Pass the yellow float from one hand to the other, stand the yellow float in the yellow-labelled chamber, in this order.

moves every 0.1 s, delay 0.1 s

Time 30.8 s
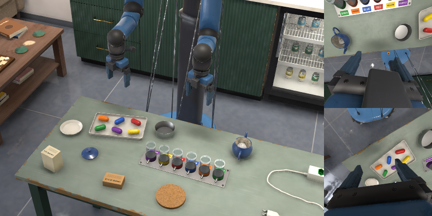C539 R451803673500600500579500438094e465752752 L540793630500600500421500562094e553760705

hold
B502501501
B508504505
B516507510
B523510514
B528512516
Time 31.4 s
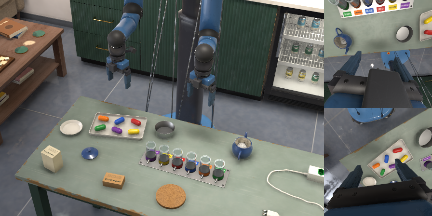C539 R452802668500600500580500440094e464752747 L542792626500600499420500560094e554760701

B529514517
B527513517
B523511515
B518508511
B510504506
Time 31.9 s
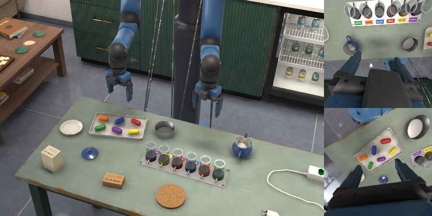C539 R455803646500600501583500445094e463752727 L547793610500600500417500555094e555760687

hold
hold
hold
hold
hold
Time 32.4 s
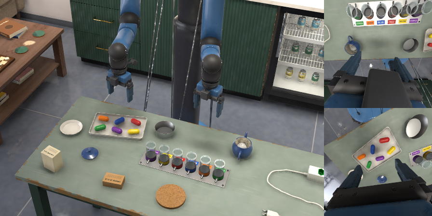C539 R455802645500600500584500445094e462752724 L548792610500600499416500555094e555760685

hold
hold
hold
hold
hold
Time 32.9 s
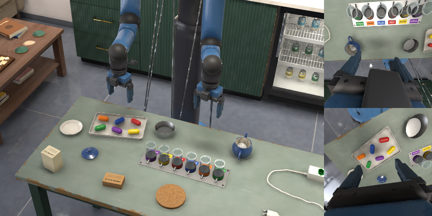C539 R455803645500600500584500445094e462752724 L548793609500600500416500555094e555760685

R500504500e500505500 L500504500e500505500
R500513500e500513500 L500513500e500513500
R500520500e500519500 L500520500e500519500
R500523500e500521500 L500523500e500521501
R500523500e500521500 L500523500e500521501
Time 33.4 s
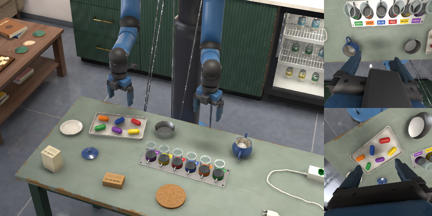C539 R455809645500600500584500445094e462757724 L548799609500600500416500555094e555764685

R500518500e500520500 L500518500e500520499
R500510500e500515499 L500510500e500515498
hold
hold
hold
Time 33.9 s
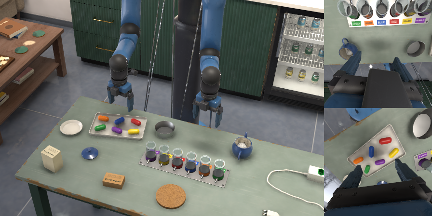C539 R455816645500600500584500445094e462766724 L548806609500600500416500555094e555773685

hold
hold
R503502498500504500489
R506504494500509500478
R509505491500513500500
R511507490500516500467
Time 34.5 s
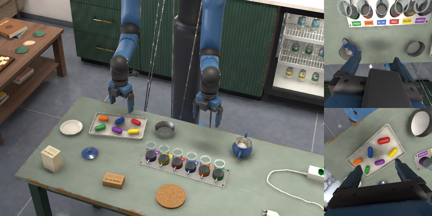C539 R456817644500600500580500440094e463765723 L548806609500600500416500555094e555773685

R511508489500517500500
R510508490500517500477
R510509490499517500500
R509510490499517500489 L500500501
R508512492500517500500
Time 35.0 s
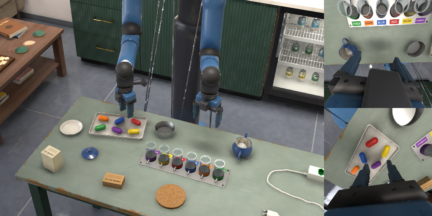C539 R462821638500600500557500418050e465762718 L548806609500600500416500555094e555773685

R507513493500516500500
R507514493499516500500
R505515495499517500500
R503514496500516500500
R502514498500514500500
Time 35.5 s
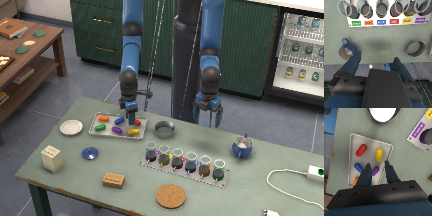C539 R466829634500600500528500404039e466759713 L548806609500600500416500555094e555773685

R502513499500511500500
R501511500499507499500
R500506500
R500502501500501500500
hold
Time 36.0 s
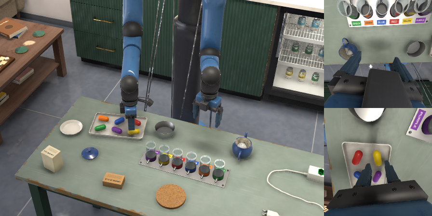C539 R466835633500600500511500401039e466758711 L548806609500600500416500555094e555773685

hold
R500511501
R500521501
R500521501
R500517500500500500461
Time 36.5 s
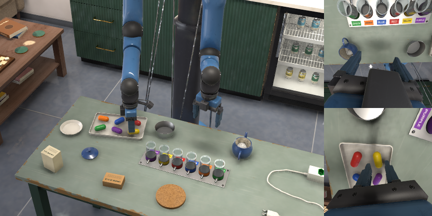C539 R466840633500600500510500401039e466757709 L548806609500600500416500555094e555773685

R500512500
R500506500
R500502500
hold
hold
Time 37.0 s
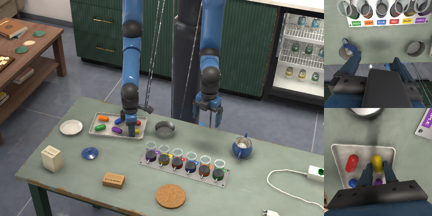C539 R466846633500600500510500401033e466754706 L548806609500600500416500555094e555773685

hold
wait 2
R501492500500501497500 L490500503500499504490
R502485500500502493500 L479500507499498508479
R503482500500503489500 L470499512498496512500
R505481500500503485500 L463498514498496515474
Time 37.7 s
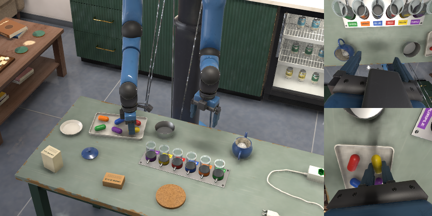C539 R467843633505600500509500400024e465756708 L544806610494600499416496553088e555773687

R506480499500503482500 L460498515498496516500
R507480498500504482500 L461499514498495516490
R508480498500504483500 L461499514498495516500
R509480498500503483500 L461498514499496516490
R509480497500503482500 L461498514499496516500
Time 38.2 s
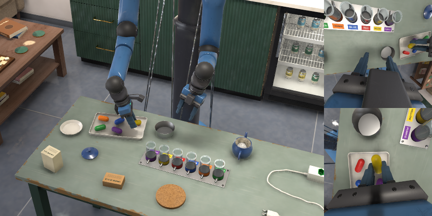C539 R470832632535594498501498400024e459757710 L523805618467594493416473547053e555775697

R510480496500504482500 L461498514498496517500
R510480496500504482500 L461498513498496517500
R511481496500504483500 L461498512498495516500
R511483496500504484500 L463499511498495515500
R511485496500503486500 L466499510498496514500
